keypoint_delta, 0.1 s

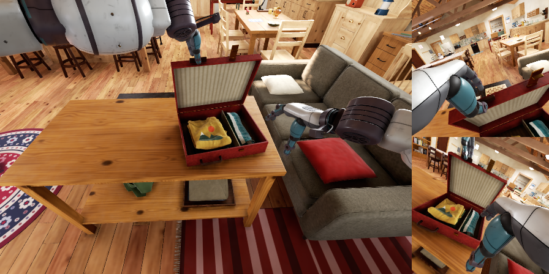R 257 427 448, -20 96 21, -22 -26 94, 119, tips 22 -14 152, 30 130 154, 6 130 155. L -37 264 729, 18 92 34, 22 30 -93, 34, tips 21 -31 153, 30 -85 155, 6 -86 155. Base. Head 0 45. Camera 1450, 0 71 71, 100 0 0

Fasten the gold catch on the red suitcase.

R500500500t500500500i500499501m500500500 L504508478500499508502500499t500499500i500501500m500501500
